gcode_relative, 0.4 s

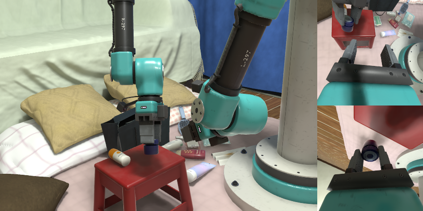R 542 -127 312, 24 32 -92, -76 -53 -38, 41. L 471 -6 358, -7 -85 -53, -100 7 1, 63. Camera 987 608 726, -51 -79 -34, -83 56 -4

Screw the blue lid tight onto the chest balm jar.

T1 G91 G1 X-18.2 Y1.3 Z11.7 A5.1 B-9.9 C14.4 S31.4
T2 G91 G1 X-1.0 Y-14.4 Z-4.1
